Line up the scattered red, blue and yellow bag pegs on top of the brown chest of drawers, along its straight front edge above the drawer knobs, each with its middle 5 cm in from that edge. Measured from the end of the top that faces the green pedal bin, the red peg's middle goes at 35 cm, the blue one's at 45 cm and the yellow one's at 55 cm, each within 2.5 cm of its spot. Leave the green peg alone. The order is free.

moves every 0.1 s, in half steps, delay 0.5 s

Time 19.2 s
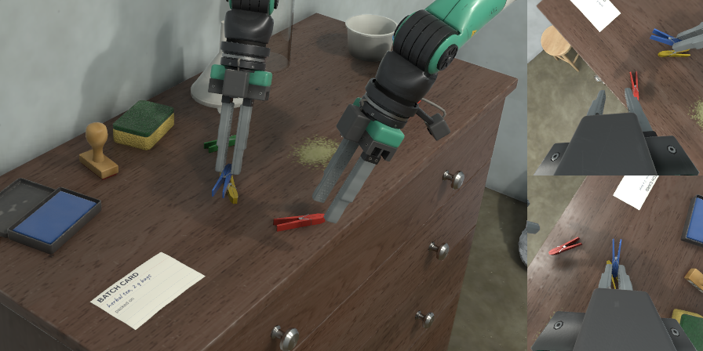C534 R496670505491590457402499519011e508581583 L526665478459590488472500596036e591580522

R579542515501476497500
R546546510
R524538504
R509524504
R503512501500498500525
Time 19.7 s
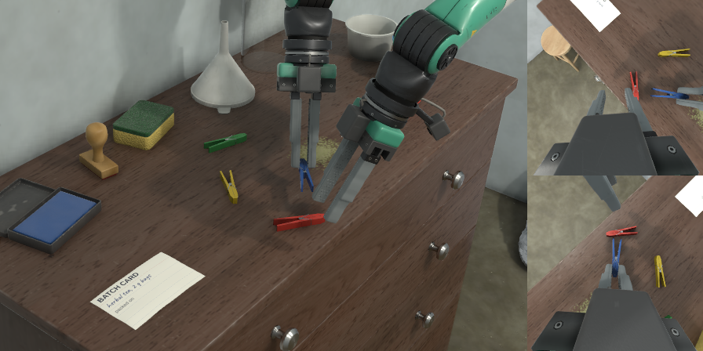C534 R526671512504590456401499490011e505581585 L526665478459590488472500596036e591580522

hold
R502502499500500500500
hold
hold
R500500500
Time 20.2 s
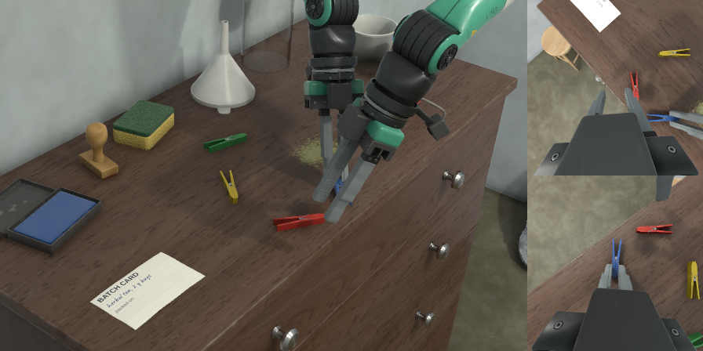C534 R534678513508590457402500482011e507582580 L526665478459590488472500596036e591580522

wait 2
R497484499
R492468498
R472450496
R445444491501498502500
R412452483503496501500
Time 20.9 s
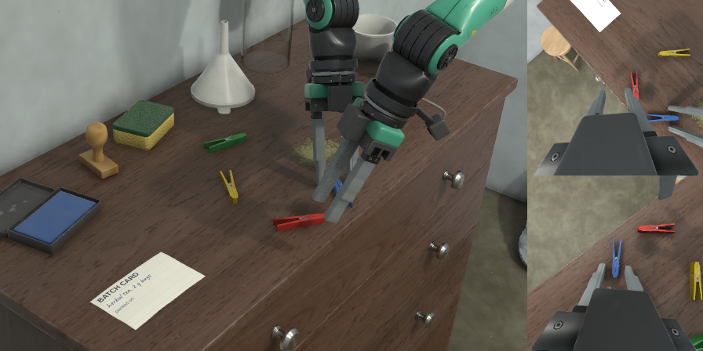C534 R534679513508590457402500482036e507582580 L526665478459590488472500596036e591580522

R388466477
R371482473503496501500
R367494473501496502500
R377500474
R396504479501498502500
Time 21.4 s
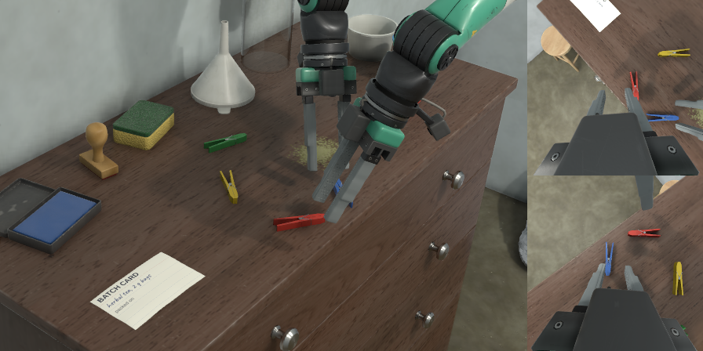C534 R529671512508590457402500481036e505581585 L526665478459590488472500596036e591580522

R424508487
R450512491
R474512495
R489510497501500502500
hold
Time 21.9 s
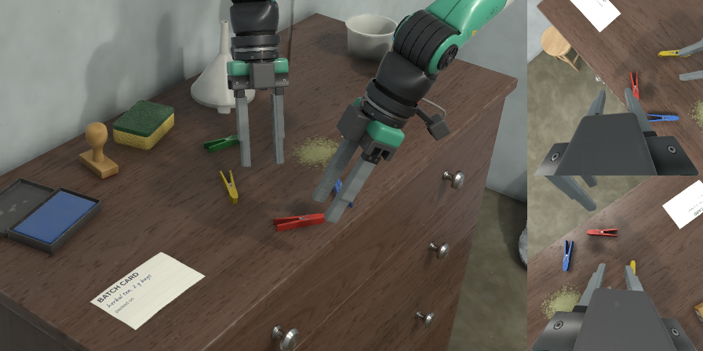C534 R504668507510591459402501478036e508581585 L526665478459590488472500596036e591580522

hold
hold
R501518495
R502536492
R501546490
